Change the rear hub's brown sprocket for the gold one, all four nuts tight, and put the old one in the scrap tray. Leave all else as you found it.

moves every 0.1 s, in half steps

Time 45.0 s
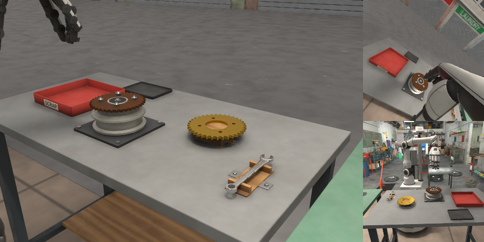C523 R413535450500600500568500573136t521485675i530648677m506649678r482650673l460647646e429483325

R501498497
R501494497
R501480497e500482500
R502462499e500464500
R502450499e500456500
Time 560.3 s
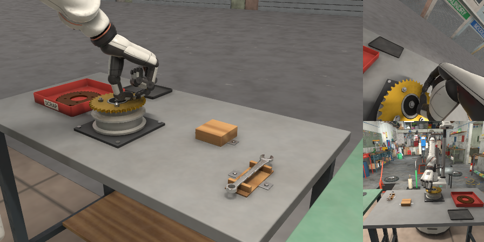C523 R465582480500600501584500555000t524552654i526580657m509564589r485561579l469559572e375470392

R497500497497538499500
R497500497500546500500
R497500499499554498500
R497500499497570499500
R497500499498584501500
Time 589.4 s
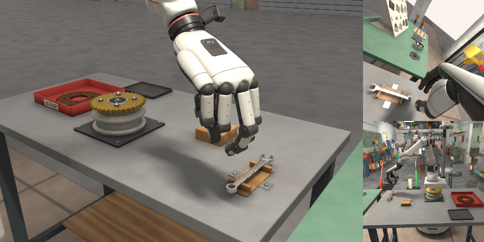C523 R517571396501600498562498421031t522541677i534593678m509593678r486557594l469556585e397475393

R514558480
R502556493
R500540500
R498520501
hold
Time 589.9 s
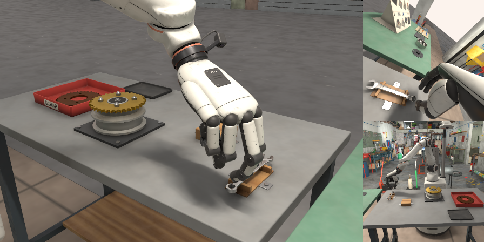C523 R519583393502600498563497423032t522540677i533593678m509593678r486557594l469556585e401477394

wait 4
R498498501
hold
R498500501
R498500501
hold
hold
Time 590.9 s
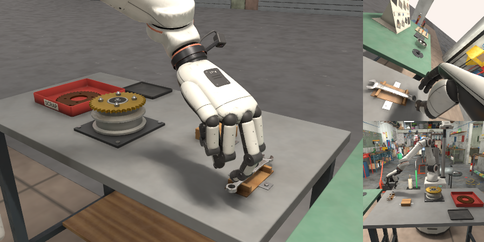C523 R519583394503600498563496423032t522540677i533593678m509593678r486557594l469556585e401477394

hold
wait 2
R506518504500502500500
R514538510500506500500
R514544510500506500500
R508534505
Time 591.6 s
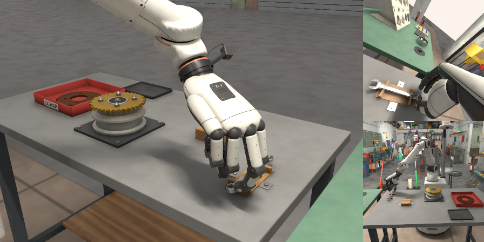C523 R522590395502600498561497421032t522540677i533593678m509593678r486557594l469556585e407479396

R503526501
R499520498
R497512499
R497506499500502500500
R498504501
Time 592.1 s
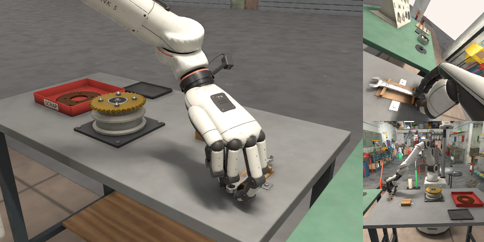C523 R522595395502600498560497420032t522540677i533593678m509593678r486557594l469556585e409481396

hold
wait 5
Rt500506500i500495500m500495500
hold
Ri500495500m500495500
Rt500505500i500495500m500495500
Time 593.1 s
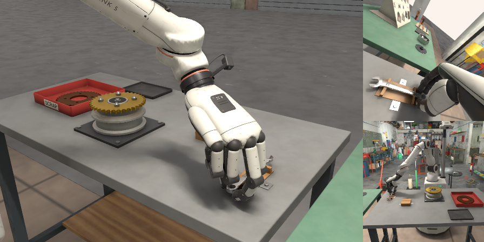C523 R522595395502600497560497420021t522546677i533588678m509589678r486557594l469556585e410481397

Ri500495500m500495500
Rt500504500i500494500m500495500
Rt500499500i500494500m500501500
Ri500494500m500501500
Ri500494500
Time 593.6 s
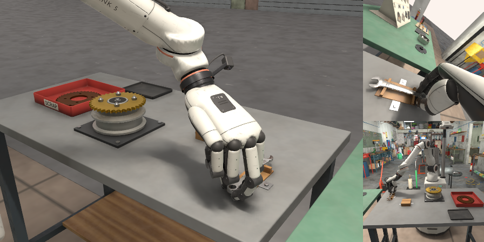C523 R522595395502600497560497420015t522547677i534580678m509586678r486557594l469556585e410481397

Rt500502500i500498500m500499500
Rt500511497i499496498m500495498r500500498l501500498
Rt501517495i498494497m500493497r500500496l501501496
Rt501515495r500500496
Rt502516495i498492497m499492497r500500496l501501496
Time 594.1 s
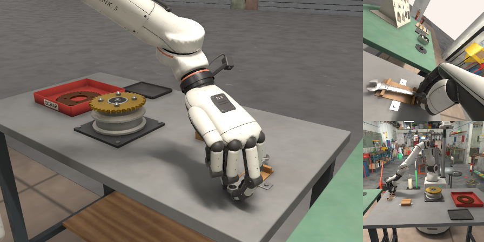C523 R522595395502600497560497420011t521550676i533578678m509585678r486557591l470557581e410481397

Rt502518494i498491496m499491496r500500496l501501497
Rt503519494i498490496m499490496r500500496l501501497
Rr500501496l500500497
Rr500501496l500500497
Rm500491496r499501496l500500497
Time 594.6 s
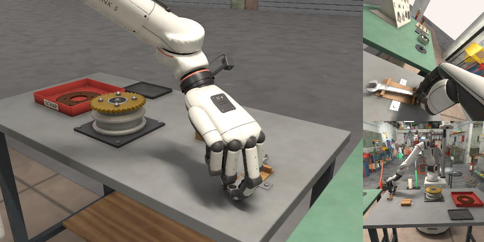C523 R522595395502600497560497420010t521550676i533578678m508584677r486558585l470558576e410481397

Rr499501496l500501497
hold
R497494499
R497488499r500502498l500501498
R499480498
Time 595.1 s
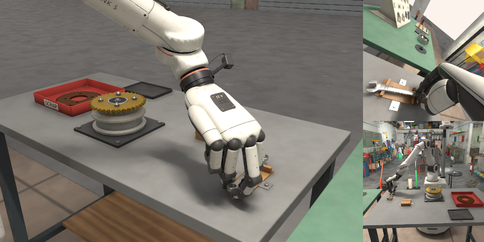C523 R522594395502600497560497420010t521550676i533578678m508584677r486559581l469559573e409481396

R500474500
R498466501
R498460501
R497460499
R500464500t503522492i498489496m500490496r499501500
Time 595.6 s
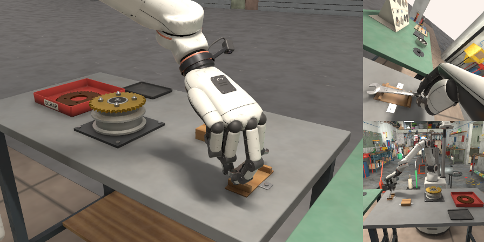C523 R522585395502600497560497420010t521550676i533578678m508584677r486560580l469560572e406479396

R500474500t503525491i497487495m500489495
Rt504528490i497486495m500488495
R497496499
Ri497486494
Rm499487494
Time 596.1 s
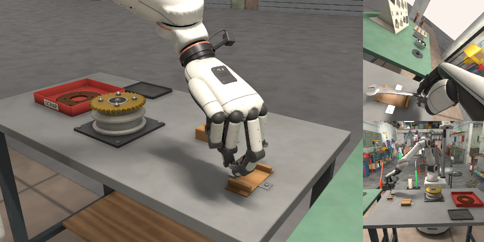C523 R522582395502600497560497420009t521551676i534578678m509584677r485561580l469560572e405478395

hold
hold
hold
hold
R498480501
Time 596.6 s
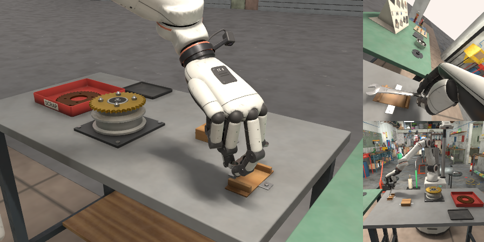C523 R522582395502600497560497420009t521551676i534578678m509584677r485561580l469560572e405478395

R498460501
R496438506502494499500
R492428518500486500500
R478444546499468498500
R468472576500448500500
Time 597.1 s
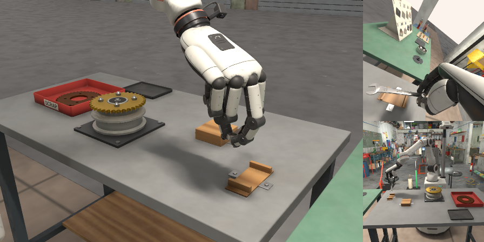C523 R520568400503600497570496428009t522551676i534578678m509584677r485561580l469560572e396475394

R462490588500438500500
R462496588502438499500
R462498588504438499500
R462498588504436499500
R464498583504440499500
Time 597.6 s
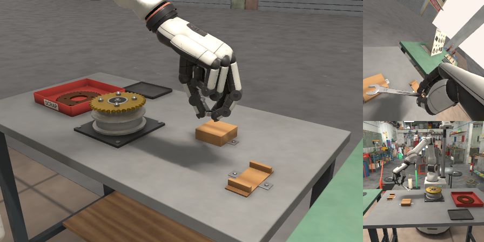C523 R510567425505600498598495479009t521551676i534578678m509584677r485561580l469560572e383471391

R468498576504446501500
R471500568503452501500
R475500560504458501500
R477498555504462501500
R478498551504464501500
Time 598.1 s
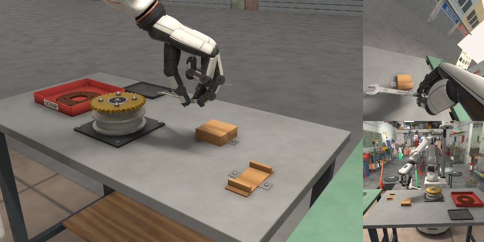C523 R503567443505600500597495523009t521551676i534578678m509584677r485561580l469560572e379471390

R479500548504466501500
R480500545504466501500
R480500545503466501500
R480498545503468501500
R481498547503468501500
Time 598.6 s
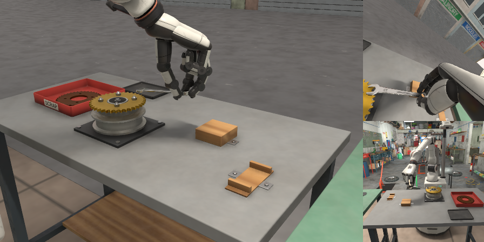C523 R497566456505600502585495552009t521551676i534578678m509584677r485561580l469560572e380471391

R481500547503466501500
R480500550503464503500
R477500553503462503500
R475498560504458501500
R473500565504454501500
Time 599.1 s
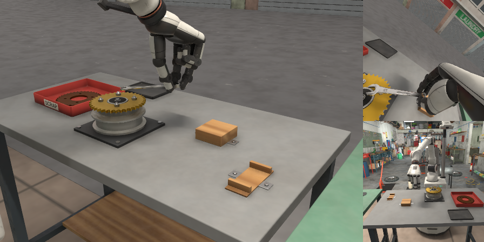C523 R492566470504600503562495579009t521551676i534578678m509584677r485561580l469560572e385472394

R471500572503450501500
R469500577503446503500
R466500583503442503500
R466500587503438503500
R464500590503438503500
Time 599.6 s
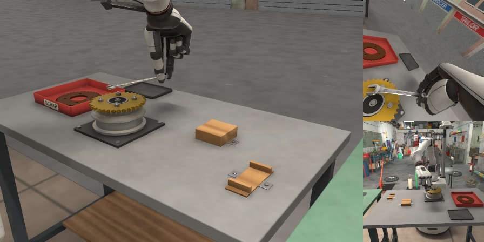C523 R483566492502600504513495599009t522551676i534578678m509584677r485561580l469560572e398477403

R464500588503438503500
R464500588501438504500
R464500588501438504500
R465500585501440504500
R467502580501444504500
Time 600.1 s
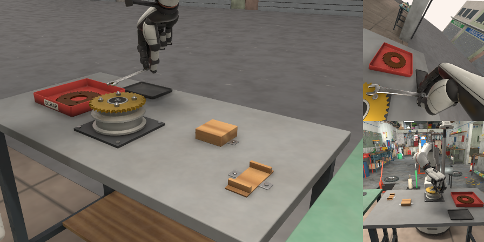C523 R473566516499600504456496590009t521551676i534578678m509584677r485561580l469560572e413491421

R470512570501452504500
R476524558501460502500
R486538533501476502500
R494546513
R498538501t505527489i497485494m499488495
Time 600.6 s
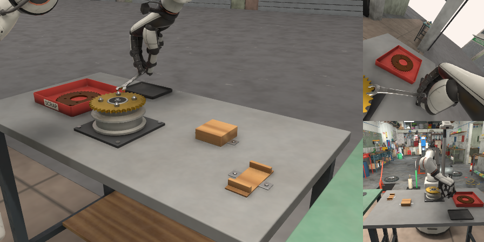C523 R468574529497600504431495572009t522551676i534578678m509584677r485561580l469560572e421507435

R499526498
R501512497
hold
hold
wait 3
R499498496
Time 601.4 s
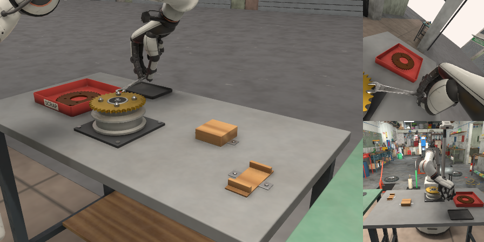C523 R468578529496600504432495573008t522551675i535578678m508584677r485561580l469560572e422508435

hold
hold
hold
R501498497500498500500
hold
R499498498t504526490i495484493
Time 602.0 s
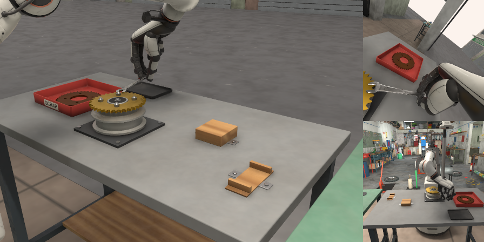C523 R468578529496600504431495572008t522551675i535578678m508584677r485561580l469560572e422508435

hold
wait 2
R497498492
R496498489
R498496488
R498498490
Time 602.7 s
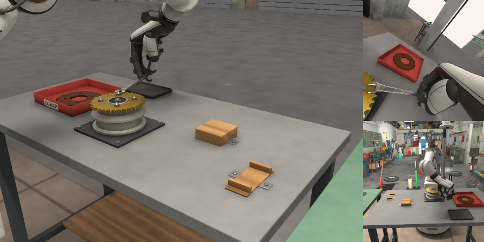C523 R468577528496600504431495572009t521551676i533578678m508584677r485561580l469560572e421506434

R499500492t504523492i497485494m500489496r500501499
R502498493t504517495i498488495m500492497
R507496491500502500500
R515498488500508500500t504518494
R518498485500514500500t503519494
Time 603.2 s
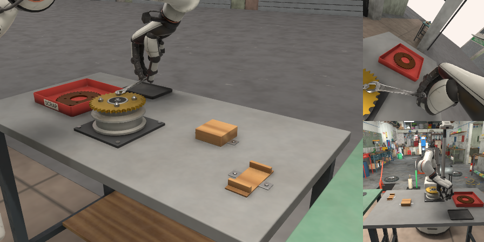C523 R469578526496600504433495574009t522550676i534578677m508584677r486561579l469560572e422505433

R519498482500516500500
R519496482502518499500t503522493i497487495m500491496
R519498482502520499500t504525491i496485494m500490495
R515496484500518500500t504527490i496484494m500489495
R512498485500514500500
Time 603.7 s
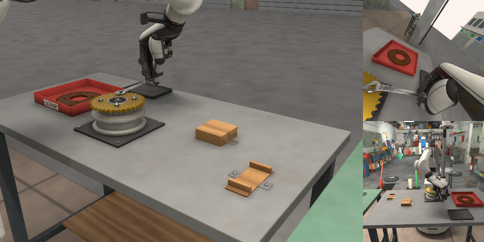C523 R475578522497600505447494584009t522551676i534578678m508584677r486561579l469560572e420500428

R505498490500508500500
Ri496484493
hold
R497498499t503521493i497487495m500492497
Rt503519494i498488495m500493497
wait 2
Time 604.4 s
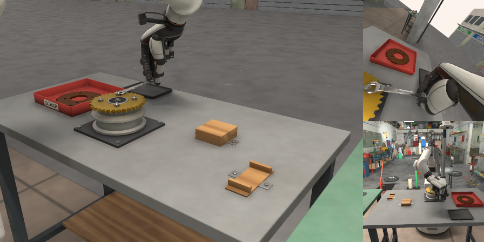C523 R475578521497600505450494586009t522550676i534578678m508584677r486561579l469560572e420499427

hold
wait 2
R496496495
R493498492
R492500490
R496502489
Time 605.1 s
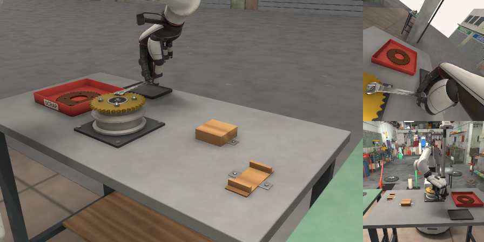C523 R474578519497600505450494586009t522550676i534578678m508584677r486561579l469560572e419497426

R507500485500510500500
R518496479500520500500
R527496469500532500500t504522492i496487495m500491496
R534498458500540500500t504525491i496485494m500489495
R534496447500548500500t504527490i496484494m500488495
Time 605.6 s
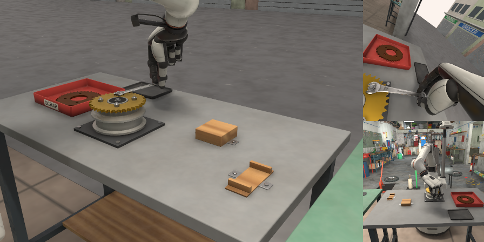C523 R480578513498600505470494595009t522551676i534578678m509584678r486561579l469560572e416492420

R533496439499554498500i496484493
R528498437501554497500
R520498437501550497500
R514498444499544498500
R508498452497536499500
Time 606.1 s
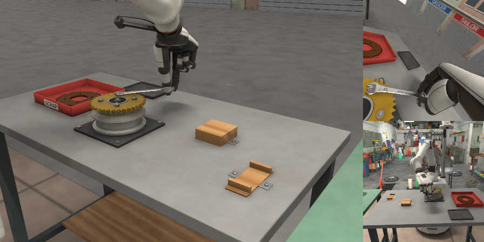C523 R488578497500600507521494598009t521551676i533578678m509584678r486561579l469560572e405481408

R505498460497528499500
R502496465499524498500
R501496472499520498500
R500498477497516499500
hold
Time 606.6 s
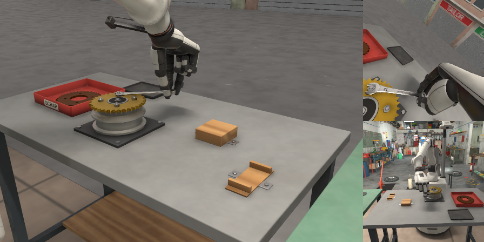C523 R489578490502600506539494592009t521551676i533578678m509584678r486561579l469560572e398477403

R500498494
R499498496500500500500
hold
hold
R501496502500496500500
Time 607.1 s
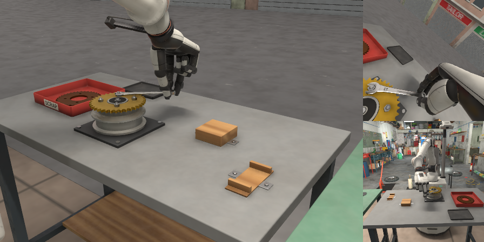C523 R489578489502600506540494592009t521551676i533578678m509584678r486561579l469560572e397477403

R500496506500494500500
R500498506500494500500
R502498506500494500500
R503498503
R503498503500498500500
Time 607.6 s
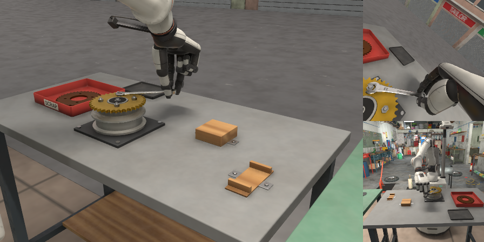C523 R489578491502600505535494593009t522551676i533578678m509584678r486561579l469560572e399478404

R504498501t504520493i498487495m499491496
R507496502t504518494i498488496m499492496
R509496501
R511498502
R513498502
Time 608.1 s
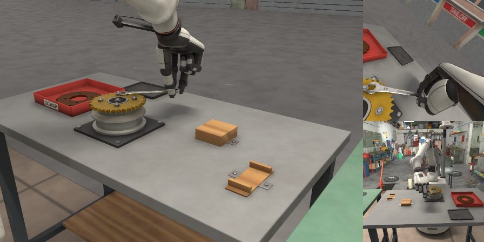C523 R492578492501600505535494594009t522550676i534578678m508584677r486561579l469560572e401479405

R513496502
Rt503518494
hold
hold
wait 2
R498496501
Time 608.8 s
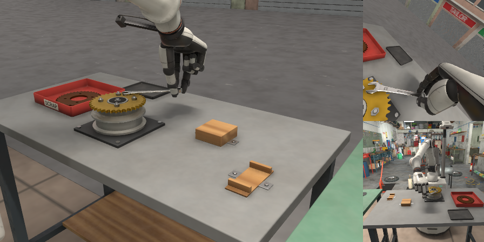C523 R493577492502600505535494594009t522550676i534578678m508584677r486561579l469560572e403479406

hold
R497498499
hold
hold
R500488513500490500500
R502482529500480500500
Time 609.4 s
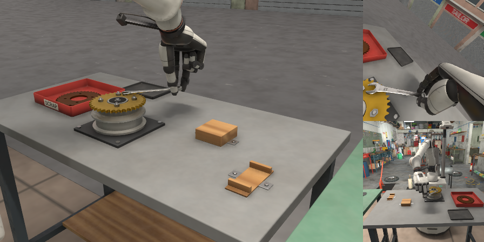C523 R493576495501600505530494595009t522550676i534578678m508584677r486561579l469560572e403480406

R498486541500472500500t503520494i497487495
R489494551502464499500t503523492i497486494m500490496
R479498561502456499500t503526490i497484493m500489495
R473498565500450500500t504527490
R467498563501450502500
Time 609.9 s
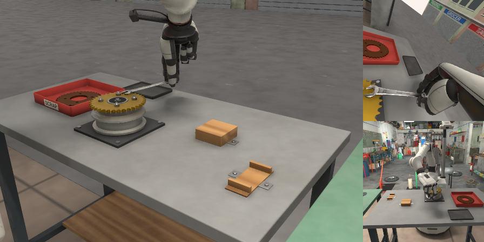C523 R489575510500600505491495599008t521551676i535577678m509584677r486561579l469560572e413488415

R462498559503452501500
R463498550503458501500
R465498538501466502500
R473504527501472502500
R480510520501476502500
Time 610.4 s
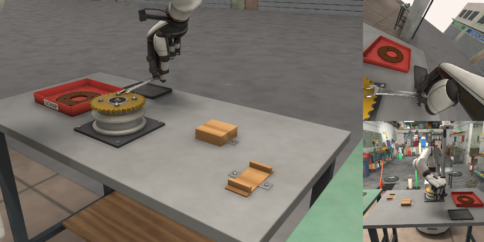C523 R480575521499600505459495591008t521551676i535577678m509584677r486561579l469560572e420498426

R488510509
R496506501501496502500
R499502498
hold
hold
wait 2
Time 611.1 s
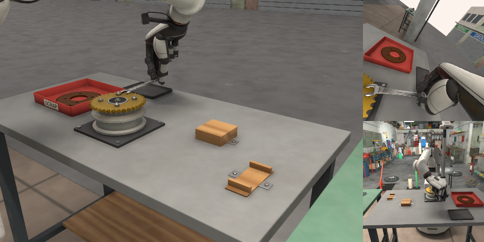C523 R479578523497600505453494588008t521551676i535577677m509584677r486561579l469560572e421501428

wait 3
R494496500500502500500t505527489i495484493
R491496503
R492498503
R496500499
hold
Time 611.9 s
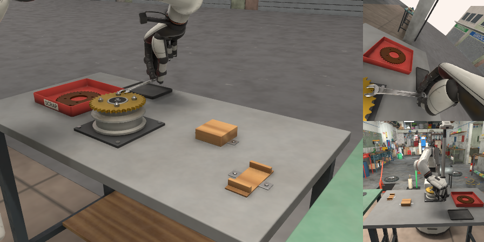C523 R477577523497600505454494589009t521551676i533577678m509584677r486561579l469560572e420500428

Rt505521494i497487495m500492497
Rt505519494i497488495m500493497
hold
hold
hold
hold
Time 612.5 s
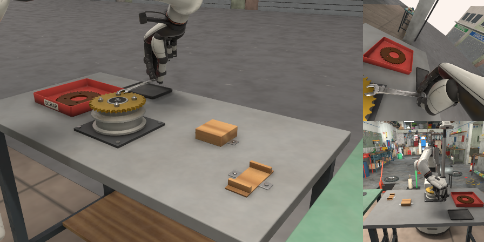C523 R477577523497600505454494589009t521550676i533578678m509584677r486561579l469560572e420500428

R498498494503502503500
R497498491504502505500
R497498491503500503500
R495498491
R494498494501502502500
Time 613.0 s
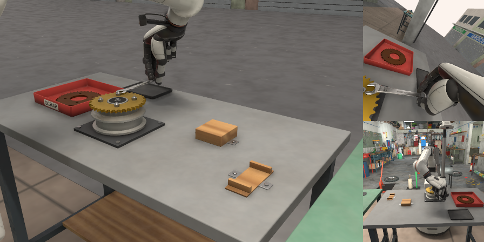C523 R476578522495600507455491589009t522550676i533578678m509584677r486561579l469560572e420499426

R493496498
R490498502500498500500t505520494m500491497
R482498504500492500500t506523492i497486494m500490496
R479498508500486500500t506526491i497484494m499488495
R477498508498484501500t507527490i497484493m499487494
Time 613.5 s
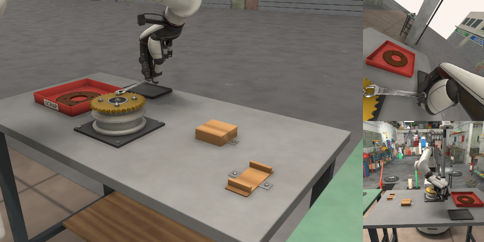C523 R474577523495600507450491586009t521551676i533578678m509585678r486561579l469560572e420499427

R475498507498482501500
R475500507500480500500i496483493
R476500504501480502500
R479498501499484503500
R488500496
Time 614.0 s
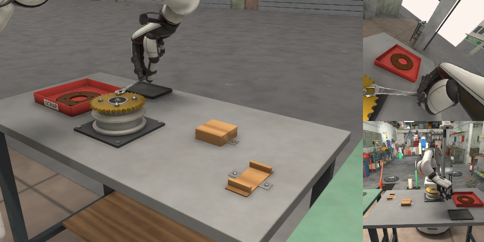C523 R468577526494600506436491576009t521551676i533578678m508585678r486561579l469560572e421503431

R495500491
hold
hold
hold
hold
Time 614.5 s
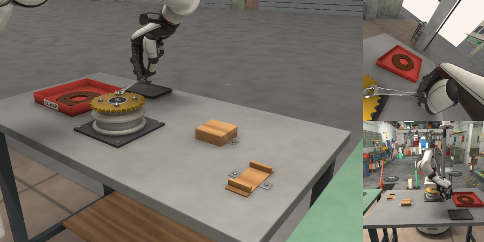C523 R468578525493600505436491576009t521551676i533578678m509585678r486561579l469560572e421503431

hold
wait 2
R499498492
R500498487
R500500487
R500502489500502500500t507523492i497484494m500488495
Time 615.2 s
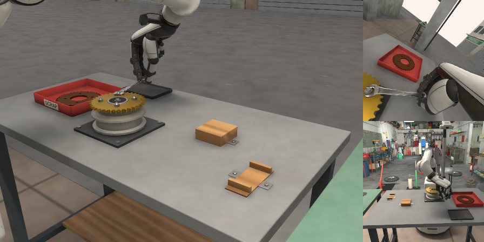C523 R468578524493600506436491576009t521551676i533578678m509585678r486561579l469560572e420502430

R508500487500510500500t507519494i497486495m500490496
R521496482500522500500t506518494i497487494m500491496
R533496473500534500500t506519494i496486494m499490496
R542498463500542500500t507523492i496485493m499489495
R548496451502550499500t507525491i496484493m499487494
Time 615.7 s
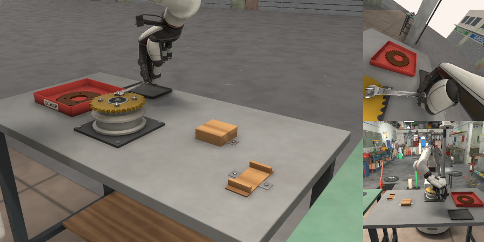C523 R473578520494600506452492587009t521551676i534578678m509585678r486561579l469560572e418496424

R549496442501556497500t508526490i496483493m500486494
R544496435501560497500
R537498431499560498500
R529498428499558498500
R521498429499554498500
